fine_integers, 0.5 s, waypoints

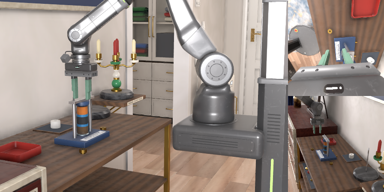R 536 123 199, 0 0 -100, 100 0 0, 42. Base. Camera -297 1435 476, 40 -90 -18, -91 -41 0
53553,12348,19900,22181,22247,-69,4199,0,0,0

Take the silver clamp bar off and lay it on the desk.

58779,4150,21324,22169,22243,-111,4199,-12,-9,0
